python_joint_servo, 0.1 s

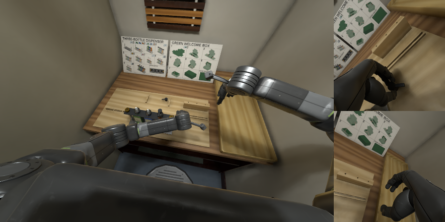R joints 77 48 -79 120 -135 93 -94, 464 -197 272, 1 0 -100, 95 -31 1, 40, tips 14 19 124, 24 74 125, 6 74 125, -10 40 66, -21 39 59. L joints 37 9 -72 91 3 -83 62, 428 -36 48, 1 11 -99, -99 14 0, 16, tips 15 -28 124, 24 -60 126, 6 -59 125, -9 -40 63, -21 -39 57. Torso joints 370. Base. Camera 65 9 691, 56 9 -82, 15 -99 0
right.servo_j([1.339, 0.842, -1.372, 2.094, -2.349, 1.632, -1.649])
right.gripper.move(0.040)
right.move_thumb(0.014, 0.019, 0.124)
right.move_index(0.024, 0.074, 0.125)
right.move_middle(0.006, 0.074, 0.125)
right.move_ring(-0.010, 0.040, 0.066)
right.move_little(-0.021, 0.039, 0.059)
left.servo_j([0.654, 0.160, -1.259, 1.596, 0.048, -1.442, 1.080])
left.gripper.move(0.016)
left.move_thumb(0.015, -0.028, 0.124)
left.move_index(0.024, -0.060, 0.126)
left.move_middle(0.006, -0.059, 0.125)
left.move_ring(-0.009, -0.040, 0.063)
left.move_little(-0.021, -0.039, 0.057)
torso.move(0.370)
base.move(0.000, 0.000, 0.000)

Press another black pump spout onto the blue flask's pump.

right.move_index(0.024, 0.075, 0.125)
right.move_middle(0.006, 0.075, 0.125)
left.servo_j([0.711, 0.191, -1.231, 1.724, 0.117, -1.540, 1.037])
left.gripper.move(0.001)
left.move_thumb(0.016, -0.038, 0.122)
left.move_index(0.023, -0.052, 0.124)
left.move_middle(0.006, -0.055, 0.123)
left.move_ring(-0.009, -0.041, 0.061)
left.move_little(-0.021, -0.039, 0.055)
